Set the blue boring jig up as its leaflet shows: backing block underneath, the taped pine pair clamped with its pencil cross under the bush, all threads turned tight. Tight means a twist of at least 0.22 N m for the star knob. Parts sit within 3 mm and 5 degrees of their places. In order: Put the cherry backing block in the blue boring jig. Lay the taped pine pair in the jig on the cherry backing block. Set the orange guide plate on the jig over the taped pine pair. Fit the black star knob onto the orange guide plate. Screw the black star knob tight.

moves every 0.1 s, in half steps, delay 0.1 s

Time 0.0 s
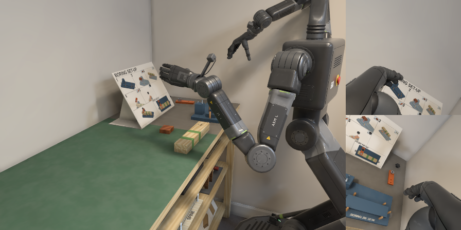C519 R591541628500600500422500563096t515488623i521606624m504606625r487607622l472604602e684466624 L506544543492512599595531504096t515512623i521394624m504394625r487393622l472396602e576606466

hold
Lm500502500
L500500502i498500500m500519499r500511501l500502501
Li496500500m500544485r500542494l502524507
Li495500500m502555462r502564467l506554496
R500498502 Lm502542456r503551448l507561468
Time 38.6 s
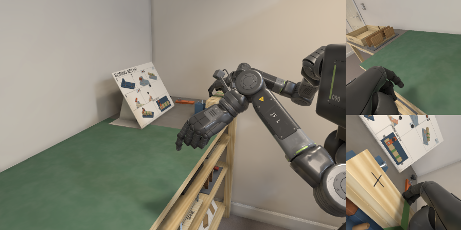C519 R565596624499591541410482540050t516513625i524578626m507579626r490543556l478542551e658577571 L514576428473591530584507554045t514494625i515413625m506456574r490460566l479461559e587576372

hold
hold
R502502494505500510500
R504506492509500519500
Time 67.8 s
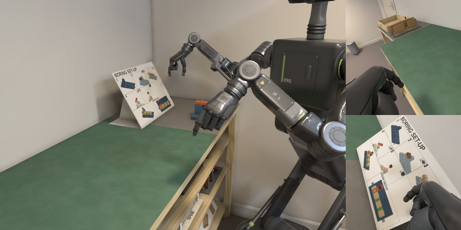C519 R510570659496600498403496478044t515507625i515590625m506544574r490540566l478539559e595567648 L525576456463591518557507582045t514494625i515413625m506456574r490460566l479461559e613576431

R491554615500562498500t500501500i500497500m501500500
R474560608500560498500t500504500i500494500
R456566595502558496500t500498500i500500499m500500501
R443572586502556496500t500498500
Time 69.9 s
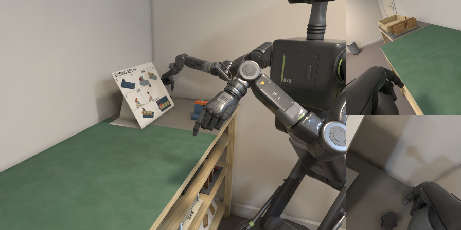C519 R494603698500600500417500556035t515512625i515580625m506544575r490540566l478539559e582563646 L525576456463591518557507582045t514494625i515413625m506456574r490460566l479461559e613576431

R504544498t501509499i501490499m500500498r500500498l501500499
R504540496500502502500t500499500i500499500m500500499r500500501l501500500
R502530498t500499500i500503500m500500501r500500501
R500516498t500497500m500500501r500500501l500500501
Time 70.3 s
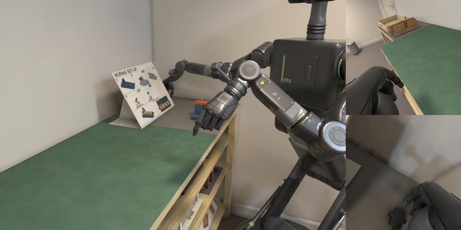C519 R494612698500600500418500557031t515514624i515577625m506544574r490540566l479539559e582565645 L525576456463591518557507582045t514494625i515413625m506456574r490460566l479461559e613576431

R500506498500500500500
R502502498
hold
hold
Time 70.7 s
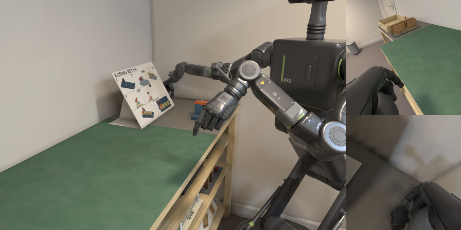C519 R494613698500600500418500557033t515514624i515580625m506544574r490540566l479539560e582566645 L525576456463591518557507582045t514494625i515413625m506456574r490460566l479461559e613576431

Rt500504500i500497500
Rt500509500i500492500
Rt500513500i500488500
Rt500511500i500489500
Rt500501500i500498500
Rt500506498i501493498m500500498r500500498l500500498
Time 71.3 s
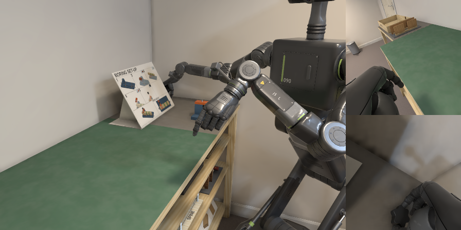C519 R494613698500600500418500557020t515523625i515572626m506543574r490540566l479539560e582566645 L525576456463591518557507582045t514494625i515413625m506456574r490460566l479461559e613576431

Rt501513496i502486496m500500497r500500497
Rt501516496i502485496m500500497r500500497l501500497
Rt502517496i502484496m500500497r500500497
R502494496t501517496m500500497r500500497l501501497
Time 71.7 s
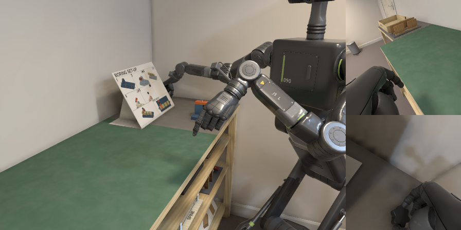C519 R494613698500600500418500557019t515523624i516571625m506544571r490540563l479539557e582566645 L525576456463591518557507582045t514494625i515413625m506456574r490460566l479461559e613576431

R502488496m500500497r500500497
R502478498m500500497r500500497l500500498
R500466498t502517496m500500497r500501497l500500498
R500458498
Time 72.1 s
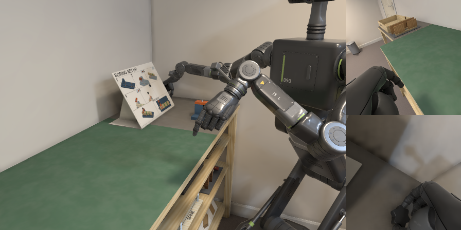C519 R494611698500600500418500557019t515523624i516571625m506544567r490540560l479540554e582565645 L525576456463591518557507582045t514494625i515413625m506456574r490460566l479461559e613576431

R502458498m500500497r500501497l500501498
R502468498
R502478496
R500488498m500501498r500501499l500501499
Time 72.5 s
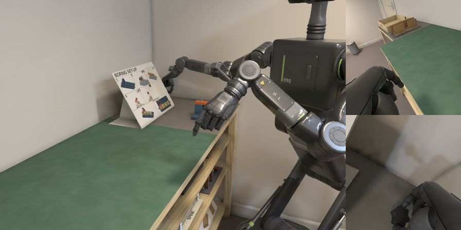C519 R494604698500600500418500557019t515523624i516571625m506544564r490541557l479541552e583563646 L525576456463591518557507582045t514494625i515413625m506456574r490460566l479461559e613576431

hold
hold
Rr499501499
hold
R504490494500498500500
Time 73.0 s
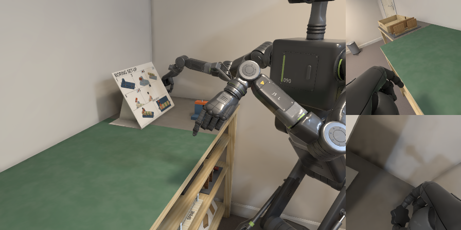C519 R494603698500600500418500557019t515523624i516571625m506545563r490542556l478542551e582563646 L525576456463591518557507582045t514494625i515413625m506456574r490460566l479461559e613576431

R505480490500494500500
R509462483500488500500
R512438473500482500500
R518412463500474500500
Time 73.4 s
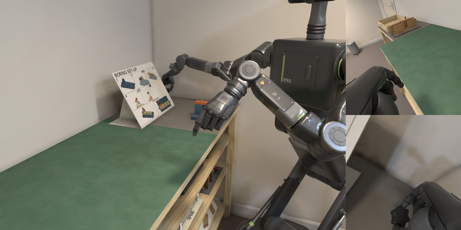C519 R495598696500600500415500553019t515523624i516571625m506545563r490542556l478542551e585563647 L525576456463591518557507582045t514494625i515413625m506456574r490460566l479461559e613576431

R521394455500468500500
R523384449500464500500
R523380449500462500500e499470510
R523386451500464500500e493466510
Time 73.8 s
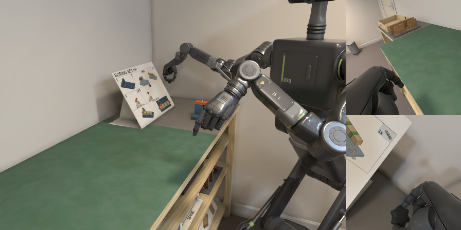C519 R499577687499600500405499532019t515523624i516571625m506545563r490542556l478542551e586559649 L525576456463591518557507582045t514494625i515413625m506456574r490460566l479461559e613576431

R519400457500468500500
R514422465500474500500
R509446475500482498500
R505470486500490498500
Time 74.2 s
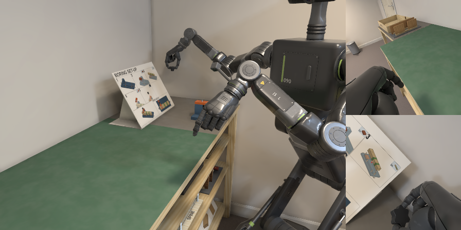C519 R503559679498600501401498512019t515523624i516571625m506545563r490542556l478542551e584554650 L525576456463591518557507582045t514494625i515413625m506456574r490460566l479461559e613577431

R504486494
hold
hold
hold
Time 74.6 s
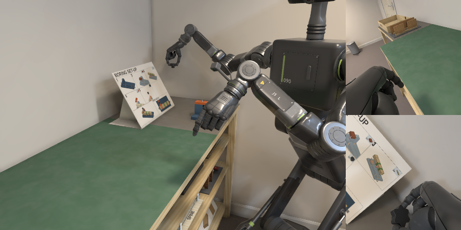C519 R503557678499600501400499509019t515523624i516571625m506545563r490542556l478542551e583554650 L525576456463591518557507582045t514494625i515413625m506456574r490460566l479461559e613577431

B501502499
B503509498
B506518496
B509528494
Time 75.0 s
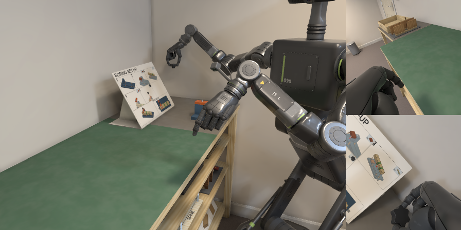C519 R505557677499600500400499510019t515523624i516571625m506545563r490542556l478542551e585554646 L525575454464591517557507582045t514494625i515413625m506456574r490460566l479461559e613577428

B512537492
B514546491
B516553489
B518558488
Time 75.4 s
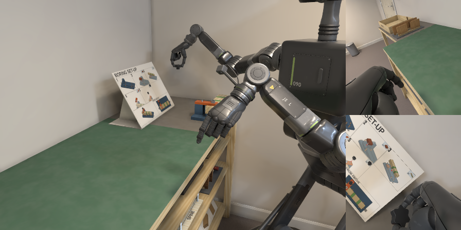C519 R513557660499600501401499513019t515523624i516571625m506545563r490542556l478542551e592554629 L527576437464591519559507580045t514494625i515413625m506456574r490460566l479461559e615577409

B520561486
B521564486
R498498496 B522566486
Rt503517496r500501500 B522567486
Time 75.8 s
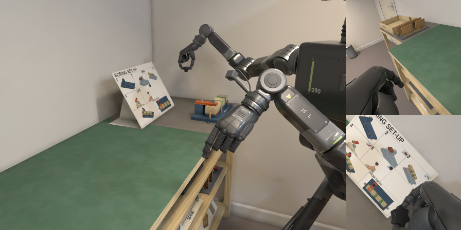C519 R524557637499600500401499517019t515523624i516571625m506545563r490542556l478542551e602554603 L529575414465591520563507578045t514494625i515413625m506456574r490460566l479461559e615577382

B521564486
B520561487
B518557488
B516551489
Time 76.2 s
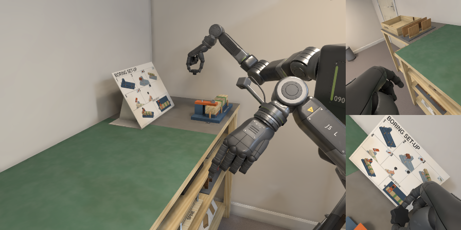C519 R534557614499600501402499521019t517523624i516571625m506545563r490543556l478542551e610554577 L530576390466591522566507575045t514494625i515413625m506456574r490460566l479461559e614576356

B514543490
B512536492
B508527494
B505517497
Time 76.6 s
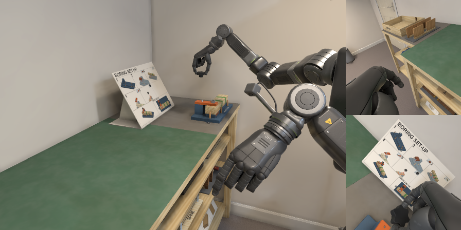C519 R539556600499600501403499523019t517523624i516571625m506545563r490543556l478542551e614554561 L530576376466591523567507573045t514494625i515413625m506456574r490460566l479461559e613576341

hold
hold
hold
hold
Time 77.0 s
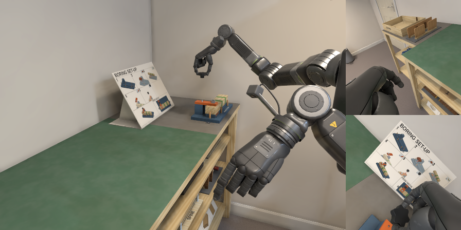C519 R540557599499600500403499523019t517523624i516571625m506545563r490543556l478542551e615554560 L530576376466591522568507573045t514494625i515413625m506456574r490460566l479461559e614576339

hold
hold
Rt500517496
hold
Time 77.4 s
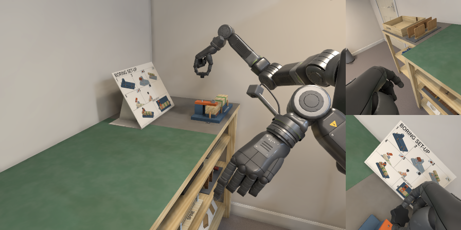C519 R540556599499600501403499523019t517523624i516571625m506545563r490543556l478542551e615554560 L530576375466591523568507573045t514494625i515413625m506456574r490460566l479461559e614577339

hold
hold
hold
R502508502
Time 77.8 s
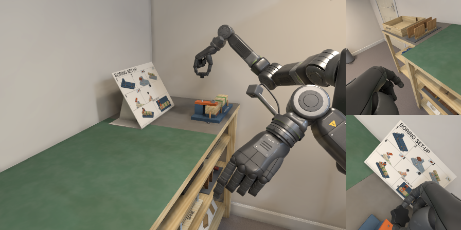C519 R540557599499600501403499523019t516523624i516571625m506545563r490543556l478542551e615554560 L530576376466591522568507573045t514494625i515413625m506456574r490460566l479461559e614577339

R503524510
R505552522
R508574530
R510590535500502502500
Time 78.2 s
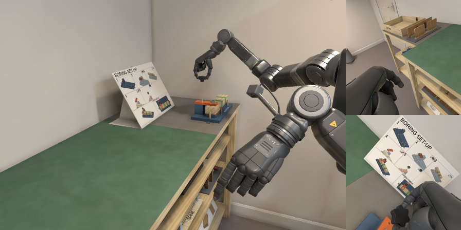C519 R541567603499600501403499523019t515523624i516571625m506545563r490543556l478542551e617558559 L530576376466591523568507573045t514494625i515413625m506456574r490460566l479461559e614577339

R508592534
R505578524
R503560512
R502534504
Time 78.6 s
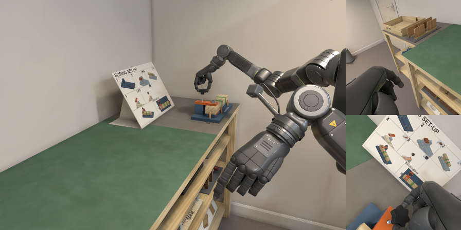C519 R542583609499600500403499524019t515523624i516571625m506545563r490543556l478542551e619564557 L530575376466591522568507573045t514494625i515413625m506456574r490460566l479461559e614577339

R502518500
R500506498
hold
hold
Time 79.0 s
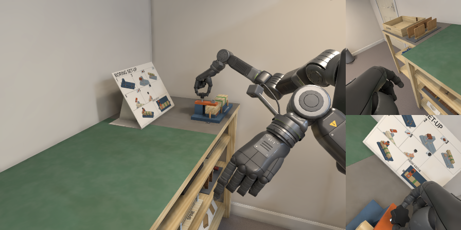C519 R542586609499600501403498524019t515523624i516571625m506545563r490543556l478542551e620565556 L530576376466591522568507573045t514494625i515413625m506456574r490460566l479461559e614577339

hold
R502498496
R502502496502500500500
R502506498
R500510498502498500500e506498502
R500510498
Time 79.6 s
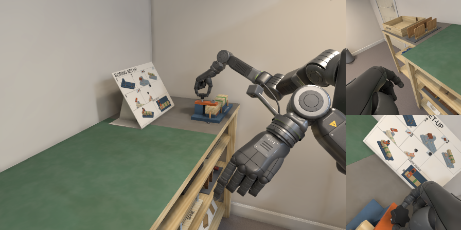C519 R542588609499600502403498524019t515523624i516571625m506545563r490543556l478542551e621565556 L530576376466591522568507573045t514494625i515413625m506456574r490460566l479461559e614577339

R500508498
R500504498
R500502496500504502500
R502500496500524502500
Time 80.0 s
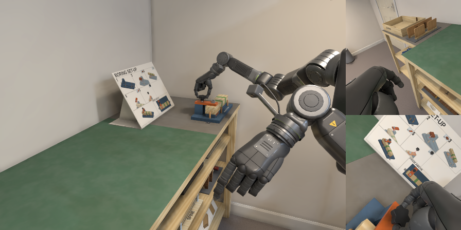C519 R542589609499600502403498523019t515523624i516571625m506545563r490543556l478542551e621566556 L530576376466591522568507573045t514494625i515413625m506456574r490460566l479461559e614577339

R502500496500548502500
R502500498498572500500t504516496
R500500498498586500500
R500500498498584502500
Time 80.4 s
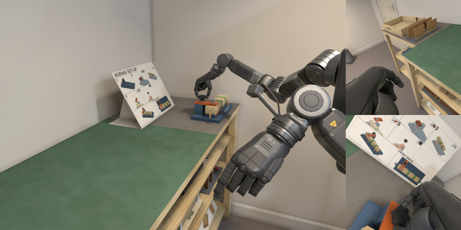C519 R542590609498600502418498557019t514524624i516571625m506545563r490543556l478542551e623569555 L530576376466591522568507573045t514494625i515413625m506456574r490460566l479461559e614577339

R500498496500570502500
R500496496500542500500
R500492498
hold
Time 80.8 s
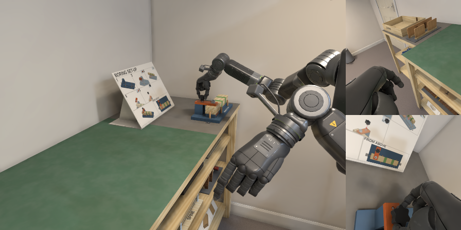C519 R542590609498600502448498585019t515524624i516571625m506545563r490543556l478542551e621570554 L530576376466591522568507573045t514494625i515413625m506456574r490460566l479461559e614577339

hold
Rt502512498i501487498
Rt500504499i500496499
Rt500499500i500501500
Rt500499500
